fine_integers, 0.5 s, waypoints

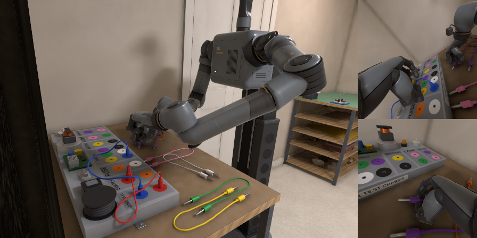R 531 -45 4, 22 37 -90, 70 -70 -11, 0, tips 16 36 106, 25 58 107, 6 45 63, -13 42 57. L 595 179 137, 24 -43 -87, -41 77 -49, 9, tips 17 -28 107, 26 -64 109, 6 -44 75, -13 -40 67. Base. Camera 762 864 408, -40 -87 -28, -91 41 4
53071,-4474,351,-26287,-10472,-5072,0,1578,3633,10589,2502,5834,10746,560,4509,6323,-1345,4174,5687,59540,17855,13733,-7073,28257,-7425,944,1740,-2820,10703,2553,-6427,10890,560,-4402,7506,-1309,-4009,6657,0,0,0

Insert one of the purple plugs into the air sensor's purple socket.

53093,-4466,3124,-26270,-10487,-5081,0,1838,4226,10408,2399,5113,10466,560,4512,6311,-1339,4225,5631,59507,17841,13745,-7071,28251,-7438,987,1734,-2827,10699,2559,-6486,10894,560,-4401,7495,-1316,-4011,6689,2,0,-1
